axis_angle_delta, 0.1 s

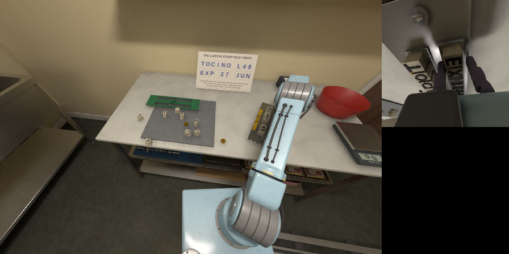R 613 -383 837, 0 0 -100, -53 -85 0, 37. Base. Camera 16 182 1450, 63 -2 -78, -4 -100 0

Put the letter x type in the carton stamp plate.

position: 0.1 0.2 1.8; rotation: 0.63 0.21 0.75 0.1
base: 0.0 0.0 0.0
